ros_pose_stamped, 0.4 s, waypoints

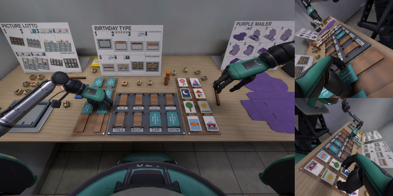R 397 -333 169, 1 0 -100, 0 100 0, 44, tips 15 17 124, 24 76 125, 6 77 125, -10 40 67, -21 39 59. L 396 243 22, 0 -1 -100, 0 100 -1, 53, tips 15 -12 125, 24 -79 125, 6 -79 125, -10 -40 63, -21 -39 57. Base. Head 0 48. Camera 127 0 493, 57 0 -82, 0 -100 0
right_pose: {position: {x: 0.3969, y: -0.3334, z: 0.1694}, orientation: {x: 0.002, y: 1.000, z: 0.000, w: 0.005}}
right_gripper: {position: 0.0444}
right_thumb: {thumb_x: 0.0151, thumb_y: 0.0170, thumb_z: 0.1244}
right_index: {index_x: 0.0237, index_y: 0.0762, index_z: 0.1253}
right_middle: {middle_x: 0.0064, middle_y: 0.0766, middle_z: 0.1251}
right_ring: {ring_x: -0.0100, ring_y: 0.0402, ring_z: 0.0665}
right_little: {little_x: -0.0213, little_y: 0.0393, little_z: 0.0592}
left_pose: {position: {x: 0.3963, y: 0.2430, z: 0.0219}, orientation: {x: 0.001, y: -1.000, z: 0.003, w: 0.001}}
left_gripper: {position: 0.0526}
left_thumb: {thumb_x: 0.0151, thumb_y: -0.0117, thumb_z: 0.1247}
left_index: {index_x: 0.0237, index_y: -0.0795, index_z: 0.1253}
left_middle: {middle_x: 0.0064, middle_y: -0.0791, middle_z: 0.1253}
left_ring: {ring_x: -0.0100, ring_y: -0.0398, ring_z: 0.0634}
left_little: {little_x: -0.0214, little_y: -0.0392, little_z: 0.0568}
base: {forward: 0.0000, left: 0.0000, turn_left: 0.000}
head: {pan: 0.001, tilt: 0.846}

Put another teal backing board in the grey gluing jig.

right_pose: {position: {x: 0.3961, y: -0.3344, z: 0.1702}, orientation: {x: 0.005, y: 1.000, z: -0.001, w: 0.004}}
right_gripper: {position: 0.0435}
right_thumb: {thumb_x: 0.0151, thumb_y: 0.0176, thumb_z: 0.1249}
right_index: {index_x: 0.0237, index_y: 0.0762, index_z: 0.1255}
right_middle: {middle_x: 0.0064, middle_y: 0.0766, middle_z: 0.1248}
right_ring: {ring_x: -0.0101, ring_y: 0.0410, ring_z: 0.0660}
right_little: {little_x: -0.0210, little_y: 0.0394, little_z: 0.0592}
left_pose: {position: {x: 0.3863, y: 0.2230, z: 0.0519}, orientation: {x: 0.001, y: -1.000, z: 0.006, w: 0.004}}
left_gripper: {position: 0.0383}
left_thumb: {thumb_x: 0.0151, thumb_y: -0.0180, thumb_z: 0.1246}
left_index: {index_x: 0.0230, index_y: -0.0763, index_z: 0.1255}
left_middle: {middle_x: 0.0064, middle_y: -0.0761, middle_z: 0.1248}
left_ring: {ring_x: -0.0099, ring_y: -0.0403, ring_z: 0.0600}
left_little: {little_x: -0.0204, little_y: -0.0402, little_z: 0.0549}
base: {forward: 0.0002, left: -0.0001, turn_left: 0.000}
head: {pan: 0.001, tilt: 0.844}
